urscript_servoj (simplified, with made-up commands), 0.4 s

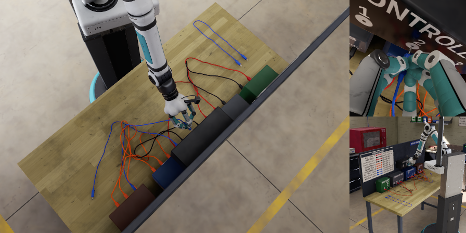R joints -14 36 124 -4 -25 110, 636 156 268, 68 20 -71, 6 -97 -22, 2, tips 0 -8 143, 9 -3 144, 4 5 143, -4 12 145, -11 -9 145. Torso joints 932. Base. Camera 894 -44 1351, -27 15 -95, 37 93 4
servoj([-0.2514, 0.6289, 2.1564, -0.0664, -0.4328, 1.9268])
rq_move(252)
set_thumb([0.000, -0.008, 0.143])
set_index([0.009, -0.003, 0.144])
set_middle([0.004, 0.005, 0.143])
set_ring([-0.004, 0.012, 0.145])
set_little([-0.011, -0.009, 0.145])
set_torso([0.932])
set_base([0.000, 0.000, 0.0000])

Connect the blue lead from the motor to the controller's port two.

servoj([-0.2546, 0.6438, 2.1301, -0.0587, -0.4322, 1.9218])
rq_move(243)
set_thumb([0.000, 0.005, 0.134])
set_index([-0.013, 0.004, 0.127])
set_middle([-0.008, -0.012, 0.127])
set_ring([0.008, -0.011, 0.126])
set_little([0.013, 0.005, 0.126])
